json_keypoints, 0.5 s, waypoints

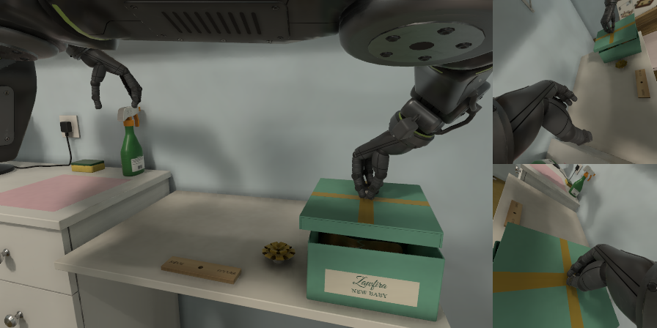R 487 -437 154, 4 3 -100, 47 88 5, 0, tips 12 35 105, 18 46 105, 3 47 106, -10 41 102, -23 42 92. L 382 72 312, 0 0 -100, -80 61 0, 59, tips 12 -3 105, 18 -75 106, 3 -75 105, -11 -76 103, -23 -77 91. Base. Camera -58 -512 326, 84 50 -22, 50 -86 -2
{"right": {"points": [482.9, -440.7, 273.6, 482.4, -445.6, 153.3, 491.9, -428.0, 154.2], "thumb": [12.3, 35.0, 104.6], "index": [18.0, 46.4, 105.4], "middle": [3.1, 47.2, 105.7], "ring": [-10.1, 41.0, 102.5], "little": [-23.1, 42.1, 91.7]}, "left": {"points": [382.1, 72.0, 432.1, 351.0, 96.1, 312.0, 413.9, 48.1, 312.2], "thumb": [12.4, -3.5, 104.6], "index": [17.8, -75.3, 105.5], "middle": [3.1, -75.3, 105.3], "ring": [-10.8, -75.7, 102.6], "little": [-23.1, -77.1, 91.0]}, "base": [0.0, 0.0, 0.000]}

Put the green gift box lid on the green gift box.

{"right": {"points": [477.8, -445.2, 268.0, 477.2, -449.9, 147.7, 485.7, -431.8, 148.6], "thumb": [13.2, 41.9, 102.4], "index": [17.5, 42.1, 103.8], "middle": [3.4, 43.8, 104.5]}, "left": {"points": [382.0, 72.3, 432.1, 350.8, 96.4, 312.0, 414.0, 48.2, 312.3], "index": [17.7, -74.9, 105.5], "middle": [3.0, -75.5, 105.3], "ring": [-10.7, -75.3, 102.6], "little": [-23.0, -77.6, 91.1]}, "base": [-0.1, 0.0, 0.000]}
